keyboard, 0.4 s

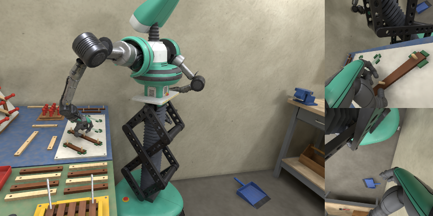R 132 575 1434, 93 28 -23, -25 96 16, 96, tips 15 -12 123, 21 106 124, 4 106 125, -13 107 122, -28 104 102. L -372 536 975, -15 98 11, -48 2 -87, 16, tips 18 -25 106, 18 -68 108, 6 -44 69, -10 -41 61, -22 -40 55. Base. Camera 557, 3 34 94, 100 -9 0

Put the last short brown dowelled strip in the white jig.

L> a17 r41 w75 q4 l1 thumb -1 0 0 middle 0 0 3 ring 0 1 2 little 0 0 1
